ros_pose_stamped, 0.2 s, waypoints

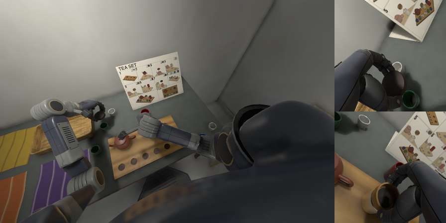R 394 -31 112, 0 0 -100, 100 0 0, 50, tips 15 10 124, 24 75 125, 6 76 125, -10 42 56, -22 42 51. L 559 177 143, 0 0 -100, -82 57 0, 48, tips 15 -15 124, 24 -78 125, 7 -78 125, -10 -43 56, -22 -42 51. Base. Head -25 56. Camera 96 -30 674, 50 -23 -83, -42 -91 0
right_pose: {position: {x: 0.3939, y: -0.0313, z: 0.1122}, orientation: {x: 0.707, y: 0.707, z: 0.000, w: 0.002}}
right_gripper: {position: 0.0504}
right_thumb: {thumb_x: 0.0151, thumb_y: 0.0103, thumb_z: 0.1243}
right_index: {index_x: 0.0237, index_y: 0.0754, index_z: 0.1253}
right_middle: {middle_x: 0.0063, middle_y: 0.0760, middle_z: 0.1251}
right_ring: {ring_x: -0.0104, ring_y: 0.0421, ring_z: 0.0560}
right_little: {little_x: -0.0221, little_y: 0.0422, little_z: 0.0509}
left_pose: {position: {x: 0.5586, y: 0.1767, z: 0.1433}, orientation: {x: -0.462, y: 0.887, z: 0.000, w: 0.002}}
left_gripper: {position: 0.0477}
left_thumb: {thumb_x: 0.0153, thumb_y: -0.0152, thumb_z: 0.1243}
left_index: {index_x: 0.0238, index_y: -0.0782, index_z: 0.1253}
left_middle: {middle_x: 0.0066, middle_y: -0.0777, middle_z: 0.1252}
left_ring: {ring_x: -0.0101, ring_y: -0.0433, ring_z: 0.0558}
left_little: {little_x: -0.0221, little_y: -0.0419, little_z: 0.0511}
base: {forward: 0.0000, left: 0.0000, turn_left: 0.000}
head: {pan: -0.435, tilt: 0.981}

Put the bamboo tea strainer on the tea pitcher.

right_pose: {position: {x: 0.3936, y: -0.0316, z: 0.1078}, orientation: {x: 0.710, y: 0.704, z: 0.000, w: 0.002}}
right_gripper: {position: 0.0358}
right_thumb: {thumb_x: 0.0160, thumb_y: 0.0258, thumb_z: 0.1234}
right_index: {index_x: 0.0227, index_y: 0.0676, index_z: 0.1242}
right_middle: {middle_x: 0.0062, middle_y: 0.0681, middle_z: 0.1233}
right_ring: {ring_x: -0.0106, ring_y: 0.0423, ring_z: 0.0559}
right_little: {little_x: -0.0217, little_y: 0.0422, little_z: 0.0508}
left_pose: {position: {x: 0.5586, y: 0.1767, z: 0.1434}, orientation: {x: -0.462, y: 0.887, z: 0.000, w: 0.003}}
left_gripper: {position: 0.0331}
left_thumb: {thumb_x: 0.0165, thumb_y: -0.0330, thumb_z: 0.1214}
left_index: {index_x: 0.0227, index_y: -0.0688, index_z: 0.1237}
left_middle: {middle_x: 0.0065, middle_y: -0.0682, middle_z: 0.1224}
left_ring: {ring_x: -0.0102, ring_y: -0.0435, ring_z: 0.0556}
left_little: {little_x: -0.0217, little_y: -0.0420, little_z: 0.0512}
